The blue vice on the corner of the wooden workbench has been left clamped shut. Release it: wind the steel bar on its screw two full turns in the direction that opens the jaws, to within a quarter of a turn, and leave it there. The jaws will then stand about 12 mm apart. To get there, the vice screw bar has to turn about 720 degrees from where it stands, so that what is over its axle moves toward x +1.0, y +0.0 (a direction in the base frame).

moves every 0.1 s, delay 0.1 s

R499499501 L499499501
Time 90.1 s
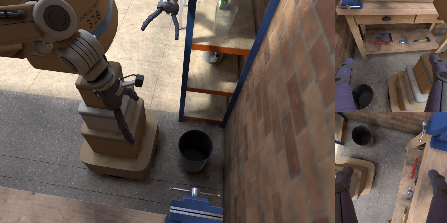C557 R478632330532595496501495400126t500426646i500574647e408552311 L494648446470548417405490528126t500575646i500426647e484626549

R501503498501500497500
R505509494502501493500
R511516489503503489500
R516521485503504485500
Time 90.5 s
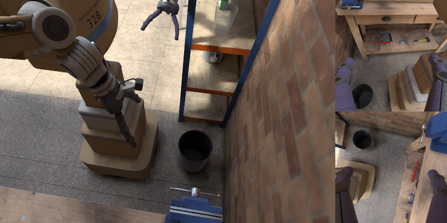C557 R481636328540592498499498400126t500426646i500574647e406559306 L494648447470548417405490528126t500575646i500426647e484626549

R520524485503506484500
R523525486502508484500
R526525488502510485500
R527524490501511485500
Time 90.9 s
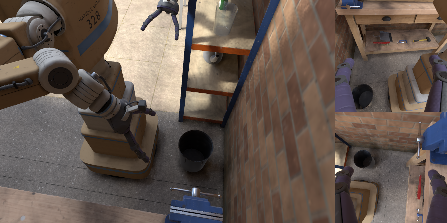C557 R490645322556582497491503400126t500426646i500574647e404576299 L494648446470548417405490528126t500575646i500426647e484626549

R528523491500512486500
R528520492499513489500
R529520493499515490500
R531519496499516491500
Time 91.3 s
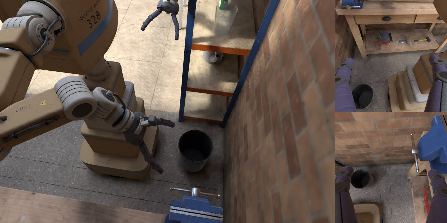C557 R504655318569571486473507404126t500425646i500574647e411609298 L494648446471548417405490528126t500575646i500426647e484626549

R531519496498517493500
R533517498497518494500
R533515498496518495500
R532513498496518496500
